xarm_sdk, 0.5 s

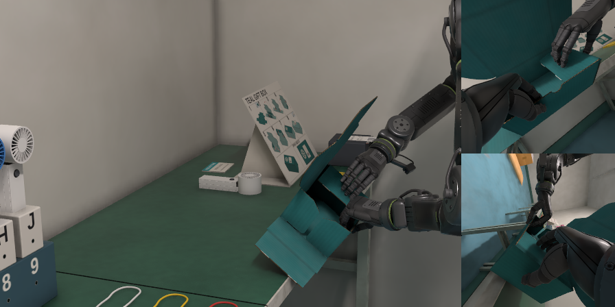R 348 -104 865, 59 30 -75, -18 95 24, 63, tips 13 2 104, 17 77 105, 3 77 105, -10 77 102, -23 78 90. L 320 26 830, 50 -37 -78, -80 16 -58, 0, tips 13 -32 103, 17 -41 104, 4 -40 104, -10 -38 102, -24 -40 92. Base. Camera -2 1522 1369, 36 -90 -24, -93 -37 -1
right.set_servo_cartesian([348.0, -104.2, 865.3, 162.4, 37.8, 179.6])
right.set_gripper_position(666)
right.move_thumb(12.7, 1.5, 104.4)
right.move_index(17.4, 77.5, 105.4)
right.move_middle(3.4, 77.2, 105.3)
right.move_ring(-10.4, 77.0, 102.1)
right.move_little(-23.5, 78.3, 90.5)
left.set_servo_cartesian([319.9, 26.4, 830.3, -143.4, -12.6, -110.2])
left.set_gripper_position(0)
left.move_thumb(12.9, -32.3, 103.3)
left.move_index(17.0, -41.2, 103.8)
left.move_middle(3.7, -39.9, 104.3)
left.move_ring(-10.4, -38.5, 101.8)
left.move_little(-23.7, -39.7, 91.9)
base.move(0.0, 0.0, 0.0)

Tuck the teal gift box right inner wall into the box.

right.set_servo_cartesian([351.3, -102.8, 866.1, 162.9, 38.1, 178.9])
right.set_gripper_position(657)
right.move_thumb(12.8, 1.8, 104.3)
right.move_index(17.4, 76.9, 105.5)
right.move_middle(3.3, 76.5, 105.4)
right.move_ring(-10.5, 77.7, 102.1)
right.move_little(-23.5, 78.9, 90.1)
left.set_servo_cartesian([320.7, 26.9, 829.7, -143.5, -12.6, -110.1])
left.move_thumb(15.8, -65.3, 83.3)
left.move_index(15.8, -23.8, 93.4)
left.move_middle(4.6, -27.4, 96.2)
left.move_ring(-9.2, -33.5, 98.9)
left.move_little(-23.6, -39.7, 91.9)
